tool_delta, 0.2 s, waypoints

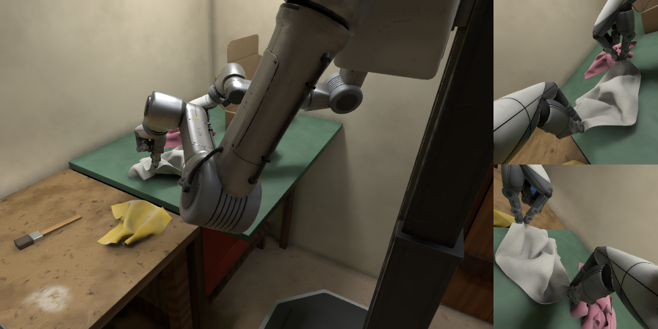R -162 471 1008, -9 99 5, -99 -10 7, 0, tips 17 42 135, 18 56 136, 7 48 68, -11 46 61. L -252 468 822, -9 99 5, 58 9 -81, 0, tips 17 -42 135, 18 -57 136, 7 -49 68, -11 -47 60. Base. Camera 1350, 1 50 87, 100 -3 0

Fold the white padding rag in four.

R498499479496498500501t504532486i506469485m500499500r500499501 L498500480504498500500t504468485i506530485m500501501r500501500 B500500500
